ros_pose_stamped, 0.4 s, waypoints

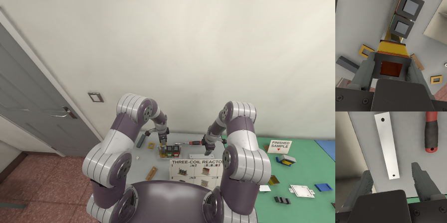R 416 -245 135, 0 0 -100, 100 8 0, 72. L 423 65 216, 0 -3 -100, -96 -27 1, 54. Base. Camera 24 4 905, 70 5 -71, 6 -100 0
right_pose: {position: {x: 0.4164, y: -0.2448, z: 0.1349}, orientation: {x: 0.679, y: 0.734, z: 0.001, w: 0.001}}
right_gripper: {position: 0.0718}
left_pose: {position: {x: 0.4226, y: 0.0647, z: 0.2156}, orientation: {x: 0.797, y: -0.604, z: 0.010, w: 0.011}}
left_gripper: {position: 0.0538}
base: {forward: 0.0000, left: 0.0000, turn_left: 0.000}

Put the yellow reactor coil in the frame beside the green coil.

right_pose: {position: {x: 0.4163, y: -0.2447, z: 0.1350}, orientation: {x: 0.679, y: 0.734, z: 0.001, w: 0.001}}
left_pose: {position: {x: 0.4122, y: 0.0672, z: 0.2175}, orientation: {x: 0.738, y: -0.675, z: 0.012, w: 0.009}}
left_gripper: {position: 0.0436}
